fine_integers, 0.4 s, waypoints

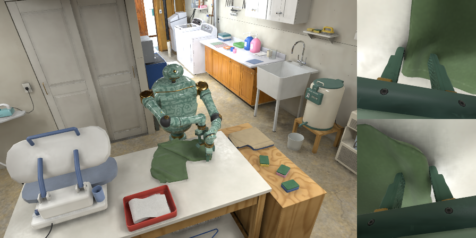R 353 142 15, 14 -2 -99, -39 92 -8, 40. L 556 113 14, -8 -9 -99, -97 25 5, 40. Base. Camera 1822 -317 1162, -85 16 -51, 23 97 -8
35256,14232,1528,-6046,29440,-789,4029,55602,11328,1438,18513,-23949,306,3977,0,0,0

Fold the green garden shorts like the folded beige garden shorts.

35339,14176,1263,-6060,29463,-917,3462,55556,11350,1170,18476,-23892,213,3481,-3,-1,0
